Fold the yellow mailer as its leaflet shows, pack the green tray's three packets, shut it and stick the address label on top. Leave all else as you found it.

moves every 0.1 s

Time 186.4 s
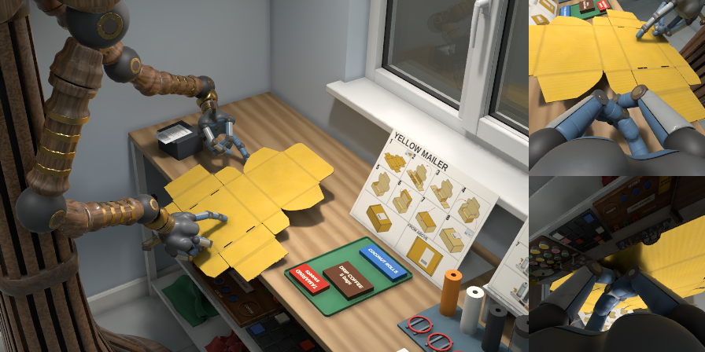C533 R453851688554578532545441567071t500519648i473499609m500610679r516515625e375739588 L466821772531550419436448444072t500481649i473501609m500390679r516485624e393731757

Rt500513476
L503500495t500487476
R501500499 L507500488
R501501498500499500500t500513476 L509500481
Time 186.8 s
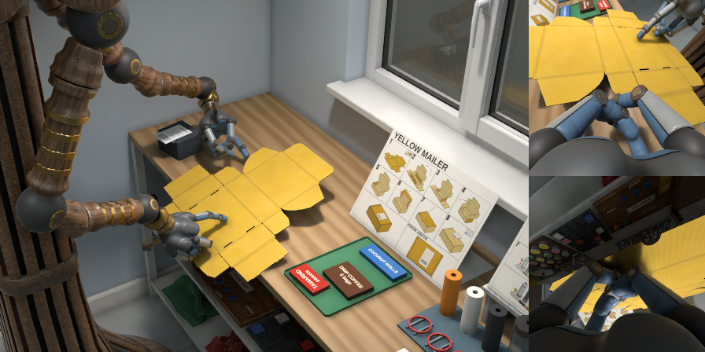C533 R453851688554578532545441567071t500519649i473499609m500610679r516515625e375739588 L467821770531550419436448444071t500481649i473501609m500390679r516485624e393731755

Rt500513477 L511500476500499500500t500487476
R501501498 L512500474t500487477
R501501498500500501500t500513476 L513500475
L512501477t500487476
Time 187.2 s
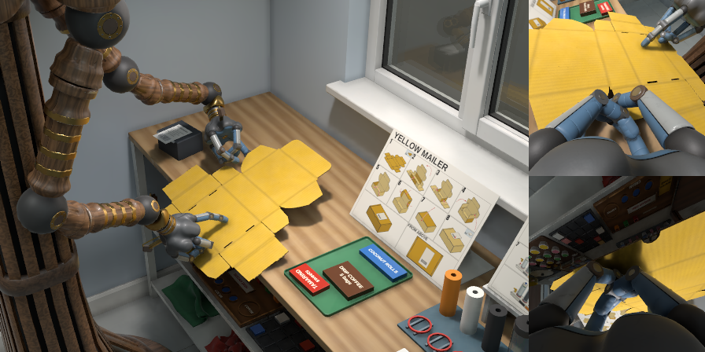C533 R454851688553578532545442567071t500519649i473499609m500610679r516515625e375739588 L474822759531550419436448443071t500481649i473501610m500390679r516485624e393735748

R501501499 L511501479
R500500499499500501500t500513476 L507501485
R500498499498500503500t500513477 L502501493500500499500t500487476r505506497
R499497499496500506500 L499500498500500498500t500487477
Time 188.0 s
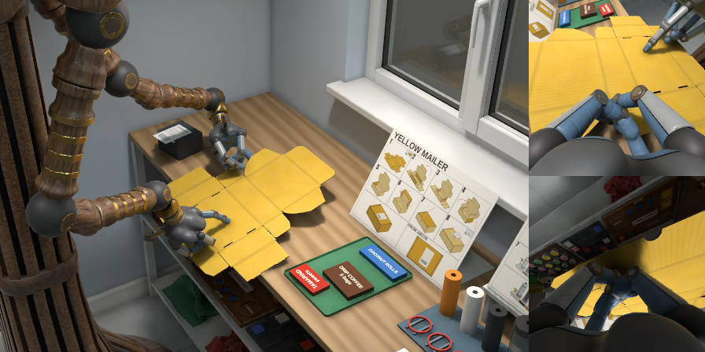C533 R453848687539589524554457573073t500519649i473499609m499612678r516515624e381741587 L477824754532550420435450443071t500481649i473501609m500390679r516485624e392736744

R498490499490500516500t500513477 L497502500501501498500
R499490499489500516500 L498502500502500497500t500487477
R499490500489500516500t500513476 L497503500502500497500
R500491500489500517500 L497503500501501497500t500487476
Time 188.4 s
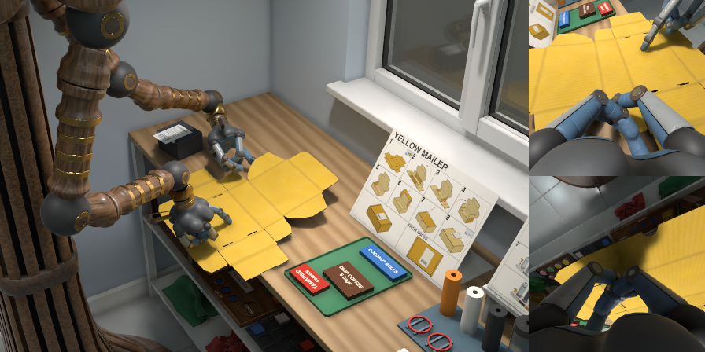C533 R452843686519597512561479577075t500519649i473499609m498614677r516515624e387744592 L476825754534550420433453443072t500481649i473501610m499390679r516485624e392736744

R501491500489500517500 L497503501501501497500
R501491501489499517500t500513476 L498504501502501497500
R502491501489499518500t500513477 L498504500502501497500t500487476
R503492502488500518500 L498503500t500487477
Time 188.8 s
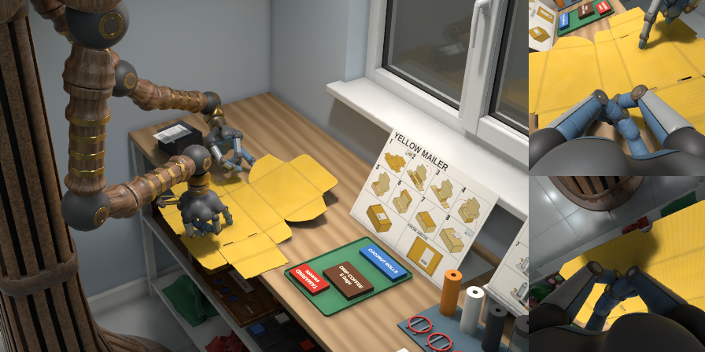C533 R452838686498600500563501578075t500519649i473499609m497614677r516515624e397747601 L475827754535550420430458443070t500481649i473501608m501392679r516485624e391736745

R503493502487500518500t500513476 L498502500501500499500
R503496502487499518500 L499502500501500499500t500487476
R503498502488499518500 L499502499501500499500
R502501501488499517500 L499502500501500499500
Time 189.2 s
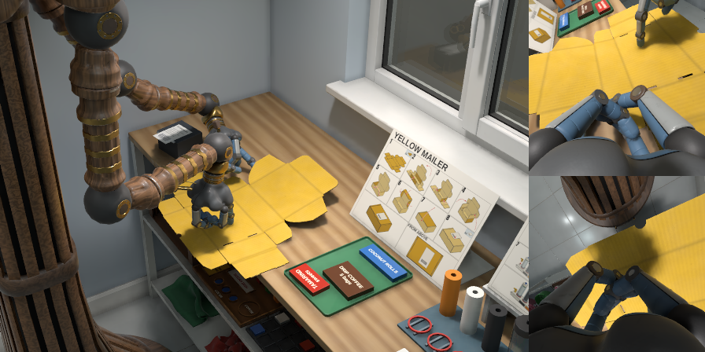C533 R454832688481598491561519577073t500519649i473499609m498611678r516515624e408749610 L474828754536550421429460442069t500481649i473501609m502392679r516485624e391736745

R501504500489499514500t500513477 L499502500
R499507499490499511500 L499501500500501500500t500487476
Rt500513476 Lt500487477
L500500499t500487476
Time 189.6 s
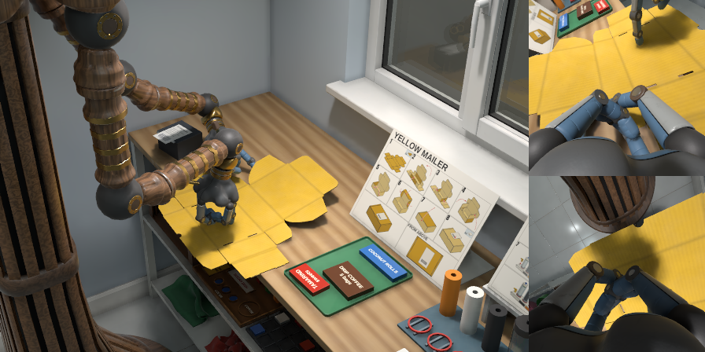C533 R455830688475596487560526576070t500519649i473499609m499609679r516515624e413749614 L474829755536550421428461443068t500481648i473501609m503393680r516485624e391736746

R495511497492499508500r505494496
hold
Rt500513477 L500498498501501498500t500487476
L501494498503504495500t500487476
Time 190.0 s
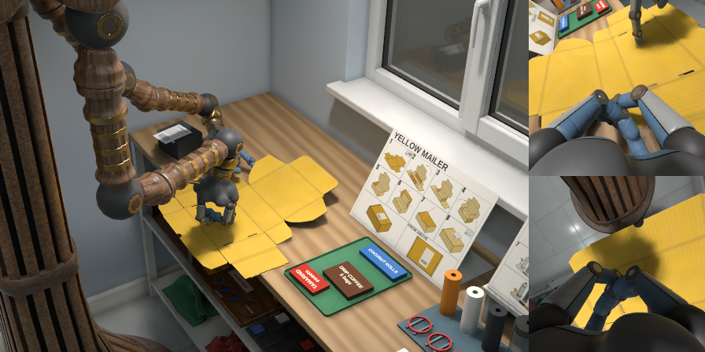C533 R455830688474596487560526576071t500519649i473499609m499609678r516515624e413749614 L474828755536550421427463443070t500481649i473501608m501392679r516485624e390737745

Rt500513476 L498491498505507490500t500487477
L492491498507508484500t500487476
Rr505493495 L486494498509509479500
L482496500511511476500
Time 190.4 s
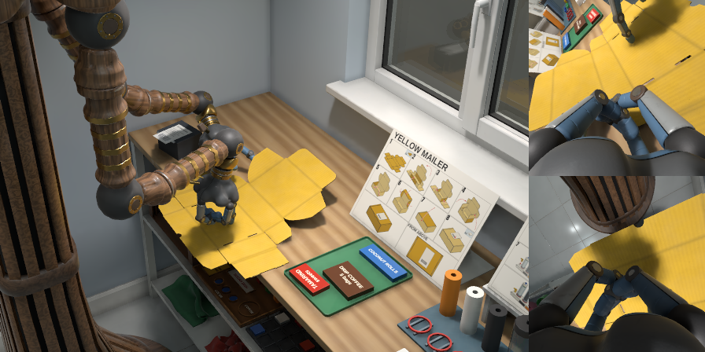C533 R455830688474596487560526576071t500519649i473499608m499610678r516515624e413749614 L470825754539550422413491451072t500481649i473501609m498389679r516485624e384740740

Rt500513477 L484497502511512478500
Rt500513477 L488498502508510484500t500487477
Rt500513476 L493499501505506490500
L497499500502503495500t500487476r505506495
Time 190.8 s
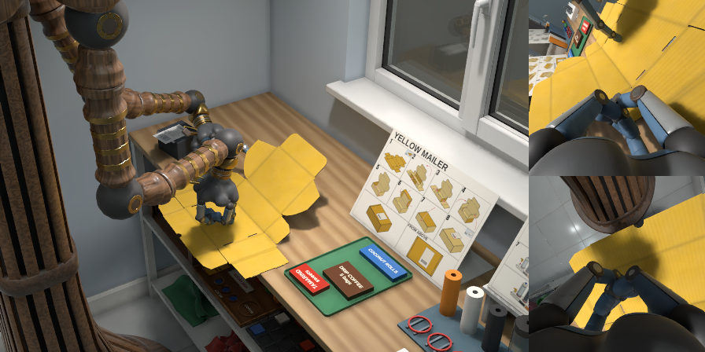C533 R455830688474596487560526576071t500519649i473499609m499610678r516515624e413749614 L465825755540550423409515462072t500481649i473501609m497389678r516485624e379742737

hold
hold
Rt500513477
L498497500501503499500t500487477
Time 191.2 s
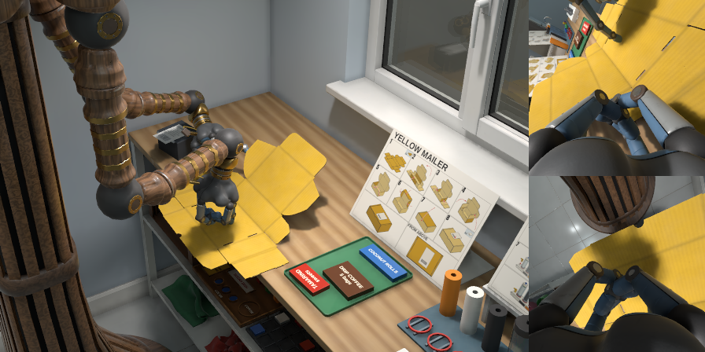C533 R455830688474596487560526576071t500519648i473499609m499610678r516515624e413749614 L465825755540549423409515462072t500481649i473501609m497389678r516485624e379742737

Rt500513476 L493494502502508497500
L487491504502513496500t500487476
L484487506502518495500
L482488507503521494500
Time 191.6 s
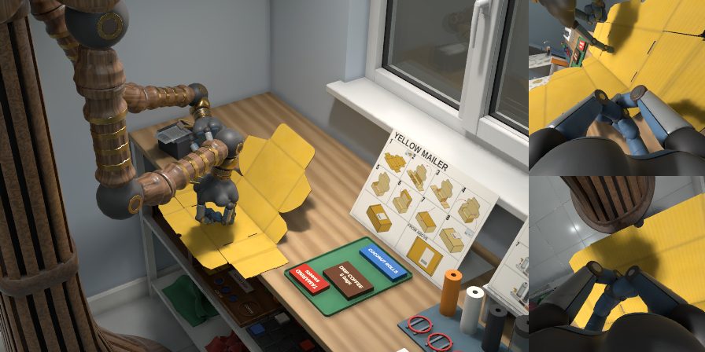C533 R455830688474596487560526576071t500519649i473499608m499610678r516515624e413749614 L459821758526550417404521482073t500481649i473501609m497388678r516485623e382741741

Rt500513477 L480492505505522494500
L481496503505520495500t500487477
Rt500513476 L485498501504517496500
R495513497493499507500 L490500499505513496500t500487476
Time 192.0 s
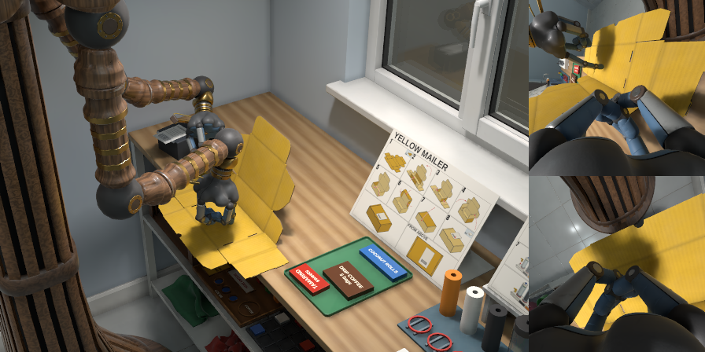C533 R455830688474596487560526576070t500519649i473499609m499609678r516515624e413749614 L451819760509554416405529508075t500481649i473501609m498386677r517485623e384739745

R494515496495499504500 L493503495506509494500
R492517495496499501500 L493505490508509491500
R490517495497499499500t500513477 L491505487511510488500
R490519495498500497500 L487505487514509489500t500487477
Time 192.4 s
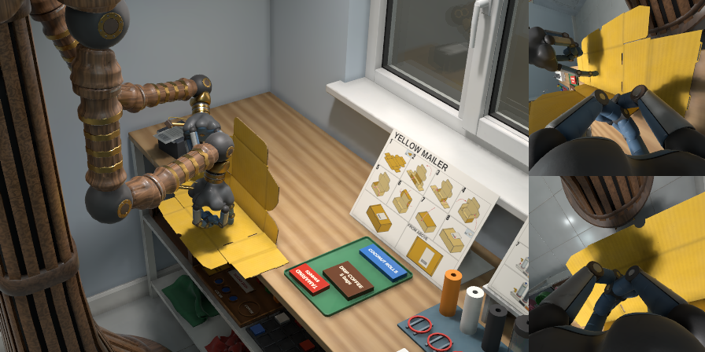C533 R454833688484598492562516577072t500519648i473499609m499611678r516515624e407749609 L448821757508564424412540525074t500481649i473501609m498387678r517485623e378742739

R491521495500500494500t500513477 L481503488516507493500
R491522496502500492500 L478502489516505497500t500487476
R492521497503501491500t500513475 L479504489513503499500
R494519498502500492500 L481507490511502500500
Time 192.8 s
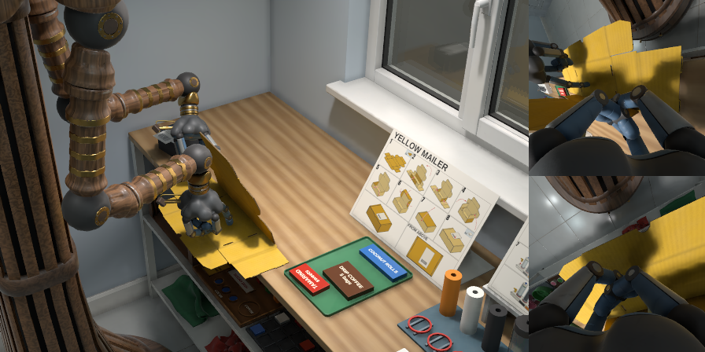C533 R451839687502600503565497576076t500519649i473499608m498615677r516515624e396747601 L439823753507579439416538538074t500481649i473501609m499387678r517485623e364748725

R496516498502500493500t500513477 L481509491510502500500
R497514498502500494500t500513477 L482509492509502501500t500487477
R497512499500500496500t500513476 L483507492508502501500
R498508499499500498500 L491503497504501500500t500487476
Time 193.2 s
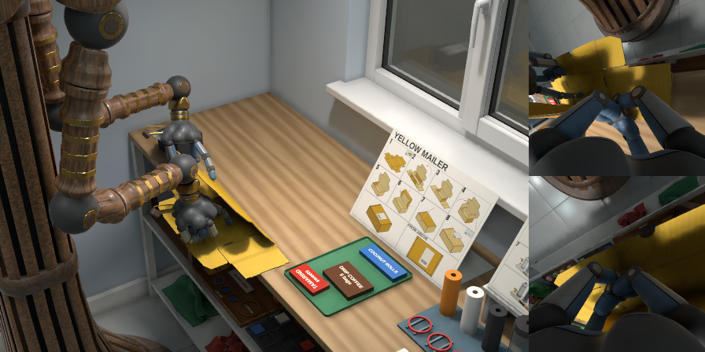C533 R451843687514599509564485575076t500519649i473499609m498615676r516515624e390745596 L432826750506585448416532544075t500481649i473501609m498386677r517485623e354749717

R498506499 L503499507497501499500
L515495519492500498500
R499504499t500513477 L522492527489500498500
L525492531490498497500t500487477
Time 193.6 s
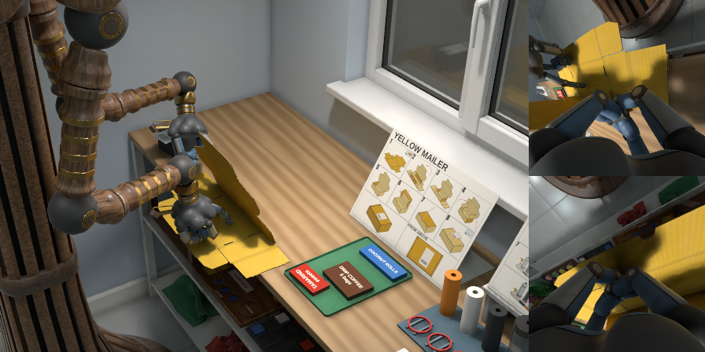C533 R451843687515599509564484575077t500519648i473499609m499616676r516515624e390745595 L439824759509578438418541539073t500481649i473501609m500389678r517485623e363748725

Rt500513477 L526495533494496497500
L525499534499496497500t500487476
Rt500513476 L527501534506496498500
L524505539514501497500
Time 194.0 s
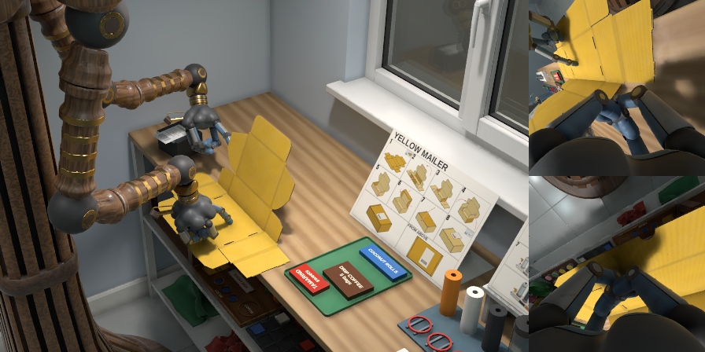C533 R451843687515599509564484575077t500519649i473499608m499616676r516515624e390745595 L450823773515577438417544534071t500481649i473501609m500390679r517485623e376743739

Rt500513476 L516510547522509495500
L511511548527516495500t500487477
L510510540529520497500
Rr505494496 L511508527529522500500t500487476
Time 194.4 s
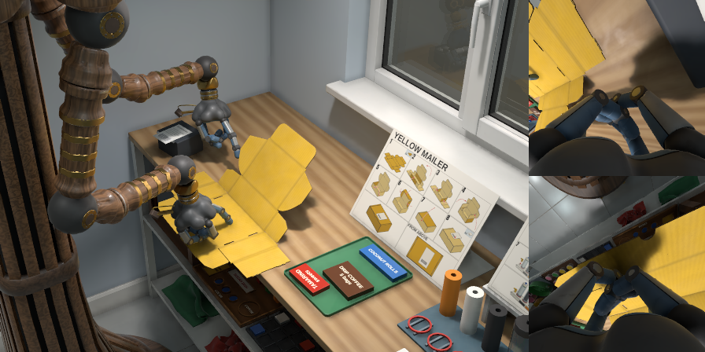C533 R451843687515599509564484575077t500520649i473499609m499616676r516515623e390745595 L456829794510593465430531564071t500481648i473501609m500390679r517485623e380741743

Rt500513476 L513506514527522502500
L513504505523519502500
Rt500513476 L510503500518514502500
L506502499512508501500t500487477
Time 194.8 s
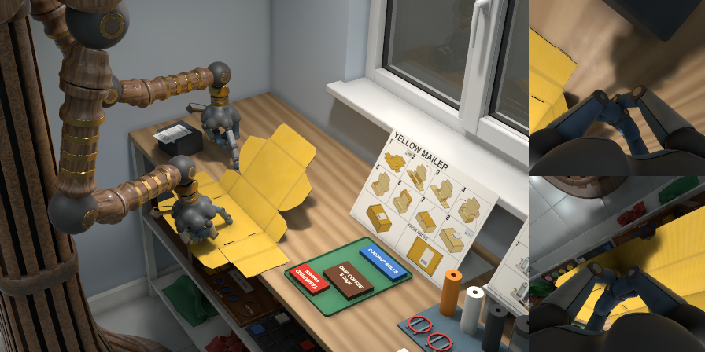C533 R451843687514599509564484575078t500519648i473499609m499617676r517515624e390745595 L461832799500600497453502588071t500481649i473501608m500390679r517485623e380742739

L502501499505503500500r505506496
Rt500513476 Lt500487476
hold
L500499499
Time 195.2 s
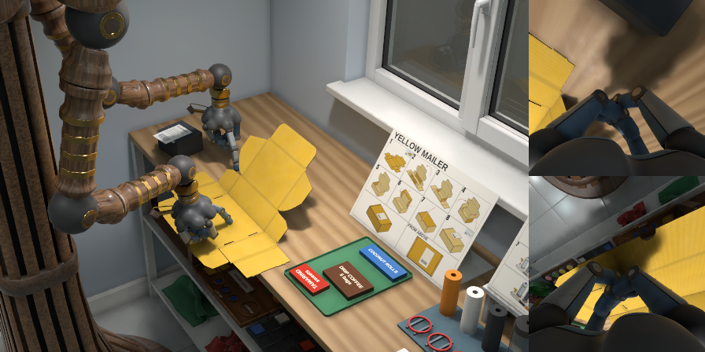C533 R451843687514599509564484575078t500519649i473499608m499617676r516515624e390745595 L461832800500600500454500589071t500481649i473501609m500390679r517485623e380742738

Rt500513476 Lr505506495
L501502494t500487476
L503508487500499500500
Rt500513476 L496509483500498500500t500487476
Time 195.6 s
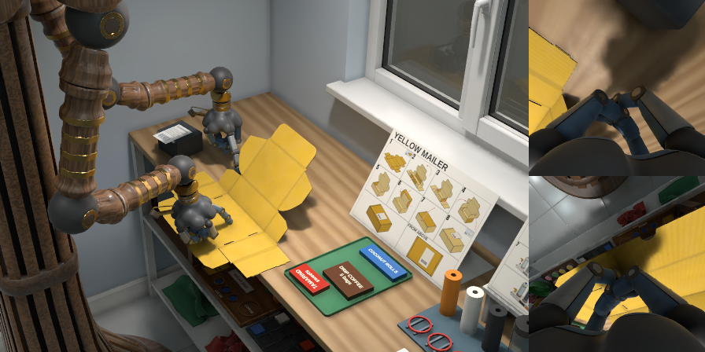C533 R451843687514599509564484575078t500520649i473499609m499617676r517515624e390745595 L462834796500600500453500588071t500481649i473501609m500390679r517485623e380742737

L483503483500496500500
L472495483500495500500
Rt500513476 L465489482500495500500
L466488476500494500500t500487476
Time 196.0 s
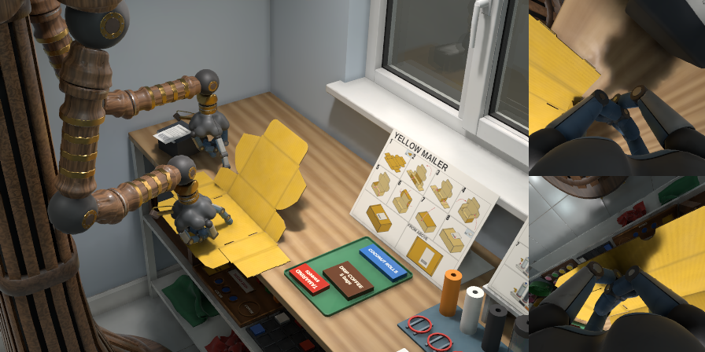C533 R451843687514599509564484575078t500519648i473499609m499617676r517515623e390745595 L450831788501600500446500584071t500481649i473501608m499390679r517485623e369746728

L473489468500494500500
Rt500513476 L483491461500493500500
L493493457500492501500
L501497455500489501500t500487476
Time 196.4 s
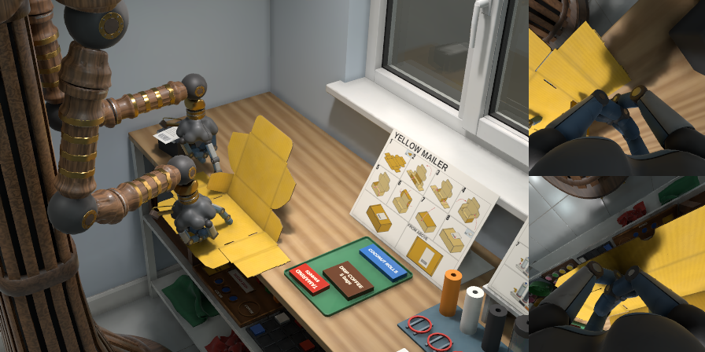C533 R451843687514599509564484575078t500519649i473499608m499617676r517515623e390745595 L444828772501600501436500577069t500481649i473501609m499392679r517485623e357749717

Rt500513476 L506501455500485500500
L510506459499483500500t500487476
L513511467499483500500
Rt500513476 L514513477499485500500t500487476
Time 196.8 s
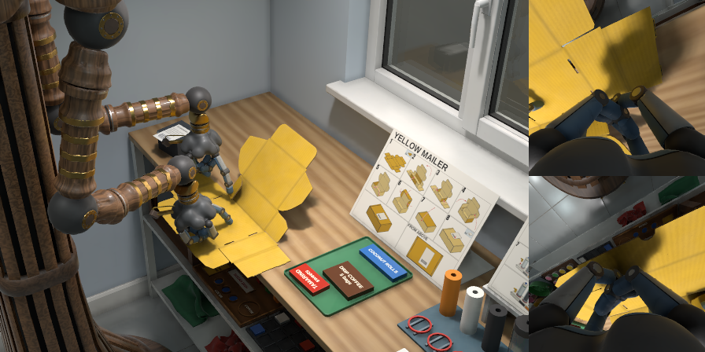C533 R451843687514599509564484575078t500520649i473499609m499617676r517515623e390745595 L449831755501600500418500558069t500481648i473501609m500392680r517485622e354749713

Rr505494495 L512513485499487500500
R499500498 L505506494500494500500
R498493498t500513476 L495495504500505500500
R500489497497498502500 L487486517500514500500t500487477
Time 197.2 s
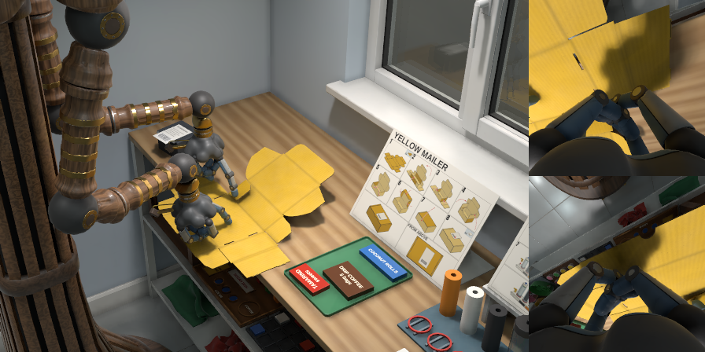C533 R451841687513599508564486576073t500520648i473499609m500612678r517515623e390745595 L450832755501600500417501557071t500481649i473501608m500390679r517485622e355749713

R504487496496494502500t500513476 L482483530500520500500
R509487495493488502500 L479487537501522500500t500487476
R514488494491482502500 L476495537502520498500
R519488493490479502500 L469500523504516495500
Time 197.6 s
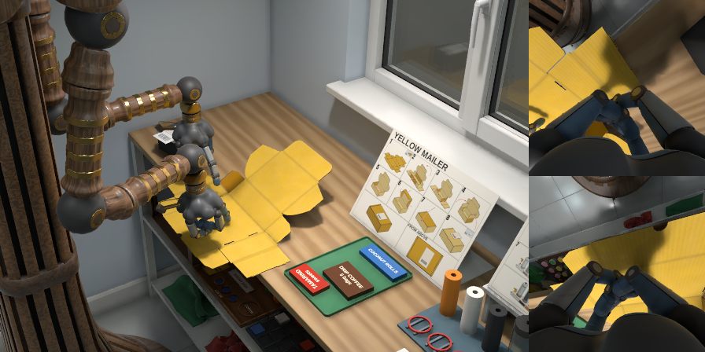C533 R455837685511599501550494586071t500519649i473499608m500610679r517515623e394746597 L441828769502600500436501577070t500480649i473501609m500390679r517485622e352749713

R522487493488477502500t500513476 L460501502507511492500
R522487495488477502500 L455502483508507490500t500487476
R520488497489478502500t500513476 L457503471508504489500
R520489500490479502500 L461504466508502489500t500487476r505506496
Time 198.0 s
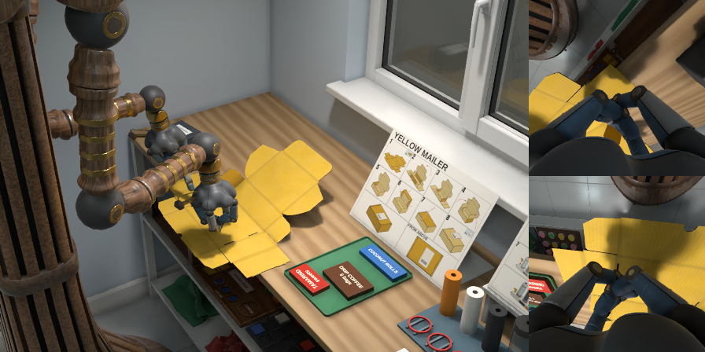C533 R465831682510599487513512598071t500520649i473499609m500610679r517515623e403748603 L422829763519598511447501585071t500481648i473501609m500390679r517485622e330746696

R521490503489479502500 L464504464507501489500
R521490505489479502500 L465505463507501489500
R522489507489478502500t500513476 L467508460508501488500
R522489509489477501500 L469513456508501486500t500487476r505506495
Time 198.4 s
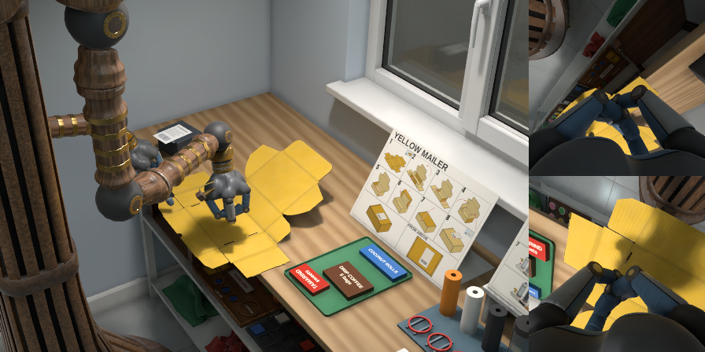C533 R474827684512596476484526595071t500520648i473499609m500610679r517515623e413749612 L410831749532593520448500586071t500481649i473501608m500390679r517485622e306734678

R519490510490478501500t500513476 L479519454508501487500
R515492510491481502500r505494496 L490524456507500488500t500487476
R512494509493486501500 L498522464506500490500
R508496507496490500500 L500517474504500493500e497494492
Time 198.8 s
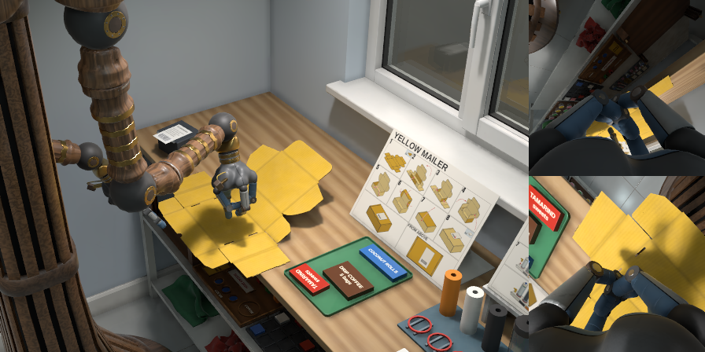C533 R482823689519592467456538581071t500519649i473499608m500610679r517515623e420748620 L405841730549582529449500586071t500481649i473501608m500390679r518485622e297724667

R504498503498495500500t500513476 L501509486502500496500
L499503495t500487476
R499499500500500500500t500513476 L499501499
Lt500487476
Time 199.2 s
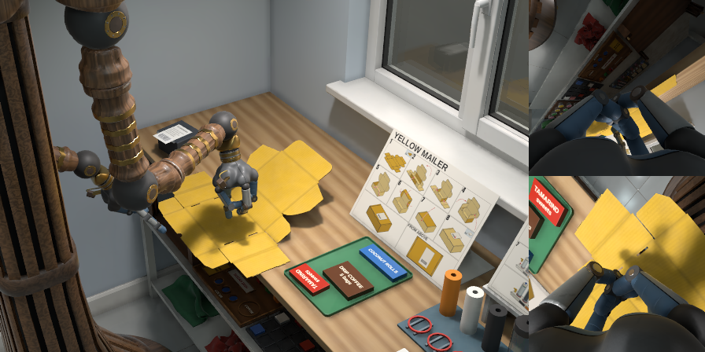C533 R483823689520592466453539579071t500520649i473499609m500610679r517515623e421748622 L405842728551581530449500586070t500481648i473501609m500390679r518485622e296723666

hold
R500500499
Rt500513476
L499500500t500487476
Rt500513476
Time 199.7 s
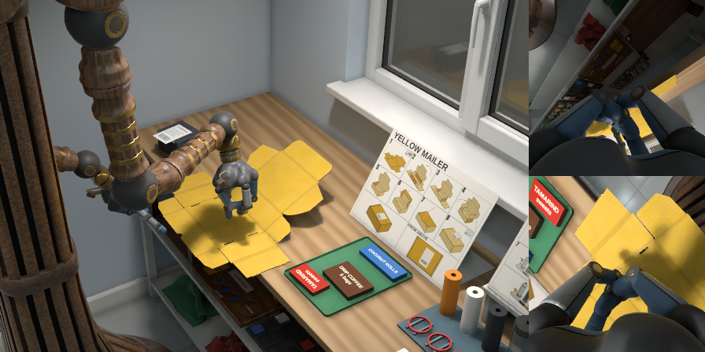C533 R483823689520592466453539579071t500520648i473499609m500610679r517515623e421748622 L405842728551581530449500586071t500481648i473501609m500390679r518485622e296723666

Lt500487476
L499499499
hold
R500502499t500513476 L501503500
R500508500 L504510501t500487476
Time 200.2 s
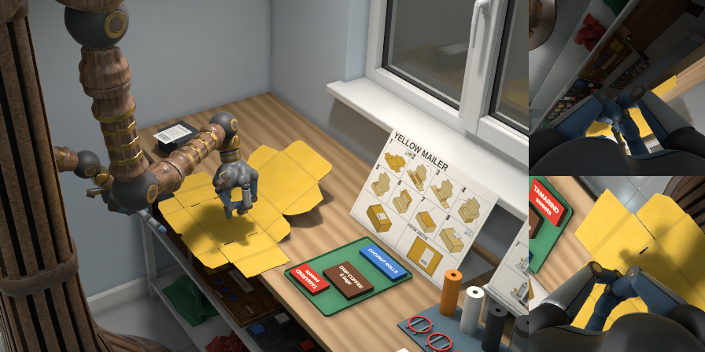C533 R483823689520592466453539579071t500520648i473499609m500610679r517515623e421748622 L405843728551581530449500586071t500481649i473501608m500390679r518485622e297724667

R501512500t500513476 L508515502e508511512
R500512500 L513518503t500487476e510514516
R500512499 L515514505e513513513
R499514498 L514505507e511509508
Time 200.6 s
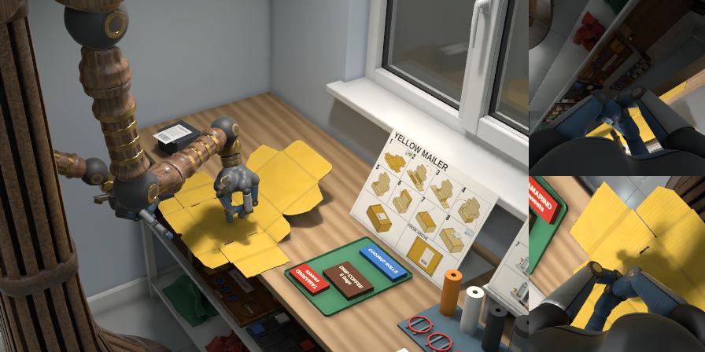C533 R483827690519593468453537580068t500519649i473499608m501607679r517515623e421748622 L410850730551581530449500586070t500480649i473501609m500390679r518485622e301729672

R499516497t500513476r505494495 L511494505e504504504
L505484502t500487476e495498499
Rt500513476 L502477501e490494497
L502472502499500501500t500487476r505506496e490494497
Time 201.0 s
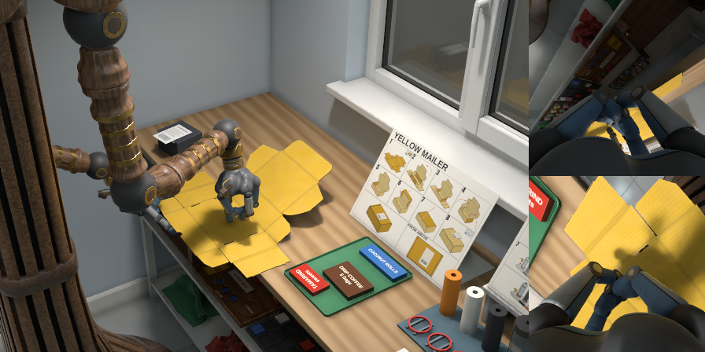C533 R483828690517595473452532581065t500520649i473499609m502604680r517515622e420748621 L413844731550581530449500586070t500480648i473501609m501390679r518486621e301729672

R498511497 L506470504498500503500e494497499
L512469507496500506500e501503504
Rt500513476 L518472510493499509500
L523476513491499513500t500487476r505506495
